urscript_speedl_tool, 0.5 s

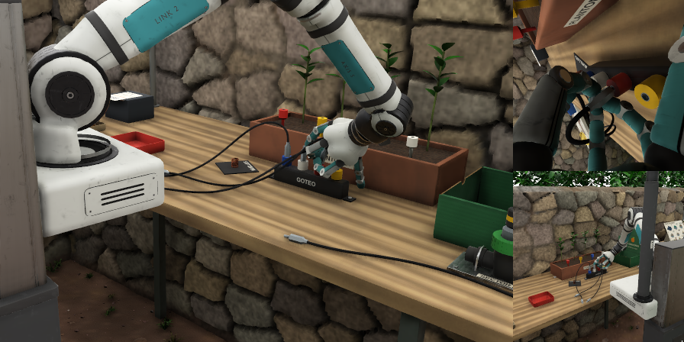R 156 397 1266, -45 58 68, -60 37 -71, 3, tips 0 -9 137, 113 -37 129, 2 13 134, -6 4 137, -34 -13 154. Base. Camera 476, 1 33 95, 100 -4 0

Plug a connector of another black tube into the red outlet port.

speedl(in_tool([-0.001, -0.001, -0.002, 0.00, 0.00, 0.00]), a=5)
rq_move(241)
set_thumb([0.000, -0.021, -0.006])
set_index([0.000, 0.000, 0.000])
set_middle([0.005, 0.007, -0.003])
set_ring([-0.011, 0.016, -0.004])
set_little([-0.259, -0.081, -0.057])
set_base([0.000, 0.000, 0.000])
